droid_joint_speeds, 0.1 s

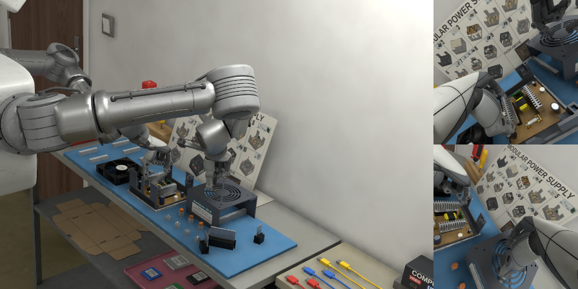R joints 95 58 -114 96 -107 23 -136, 644 -173 111, 0 0 -100, 87 49 0, 9, tips 17 33 123, 18 69 123, 7 47 80, -11 43 71. L joints 72 38 -94 117 32 -80 107, 590 28 70, -2 1 -100, -100 0 2, 35, tips 13 -15 134, 17 -85 135, 7 -48 68, -11 -46 61. Torso joints 782. Base. Camera -435 -1270 922, 64 65 -41, 74 -67 9

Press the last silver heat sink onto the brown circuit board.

[0.00, 0.00, 0.00, 0.00, 0.01, 0.00, -0.01, 0.92, 0.000, 0.000, 0.000, 0.000, 0.000, 0.000, 0.000, 0.000, 0.000, 0.000, 0.000, 0.000, -0.02, -0.01, -0.01, 0.00, -0.02, -0.01, 0.01, 0.81, 0.000, 0.000, 0.000, 0.000, 0.000, 0.000, 0.000, 0.000, 0.000, 0.000, 0.000, 0.000, 0.000, 0.000, 0.000, 0.00]
